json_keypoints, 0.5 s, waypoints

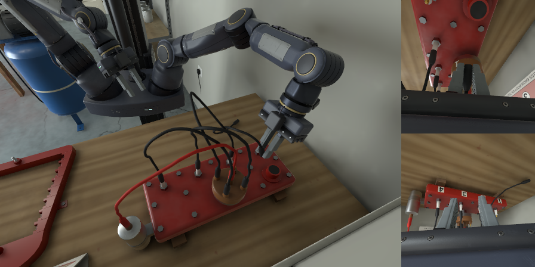R 329 77 228, 40 41 -82, -71 71 0, 34. L 602 426 207, 22 -34 -92, 93 37 8, 13. Base. Camera 884 230 628, -65 7 -76, 11 99 -1
{"right": {"points": [280.8, 28.1, 326.7, 348.2, 57.7, 228.2, 310.2, 95.9, 228.4]}, "left": {"points": [576.2, 466.3, 316.9, 617.7, 431.7, 208.4, 586.6, 419.4, 205.6]}, "base": [0.0, 0.0, 0.000]}

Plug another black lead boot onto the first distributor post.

{"right": {"points": [280.7, 28.1, 326.9, 348.2, 57.7, 228.4, 310.1, 95.9, 228.5]}, "left": {"points": [566.8, 424.8, 291.6, 620.3, 366.4, 200.9, 603.5, 354.8, 200.7]}, "base": [0.0, -0.2, 0.000]}
